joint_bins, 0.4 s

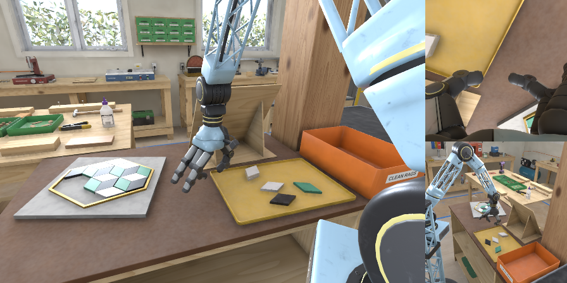R joints 42 32 2 117 -1 30 -108, 494 -375 931, 0 1 -100, 38 93 1, 46, tips 0 -36 158, 30 124 157, 0 33 161, -30 125 157. Torso joints 544. Base. Camera 197 210 1329, 41 -82 -39, -89 -45 1

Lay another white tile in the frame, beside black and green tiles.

147 132 108 121 150 131 164 77 128 128 128 128 128 128 128 128 128 128 128 128 128 128 128 128
